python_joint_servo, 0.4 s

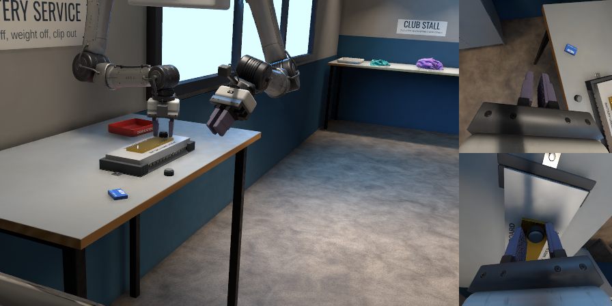R joints 6 12 -72 106 10 -96 55, 188 30 70, 0 0 -100, -31 95 0, 36. L joints -2 21 2 106 39 -61 155, 493 302 179, 64 -31 -70, -44 -90 0, 12. Torso joints 608. Base. Camera 1587 646 442, -93 -26 -27, -29 96 5
right.servo_j([0.103, 0.205, -1.253, 1.849, 0.167, -1.684, 0.963])
right.gripper.move(0.036)
left.servo_j([-0.035, 0.364, 0.027, 1.843, 0.681, -1.069, 2.711])
left.gripper.move(0.012)
torso.move(0.608)
base.move(0.000, 0.000, 0.000)

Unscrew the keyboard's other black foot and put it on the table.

right.servo_j([-0.143, 0.085, -0.977, 1.847, -0.072, -1.698, 1.627])
left.servo_j([-0.036, 0.364, 0.027, 1.842, 0.681, -1.067, 2.710])
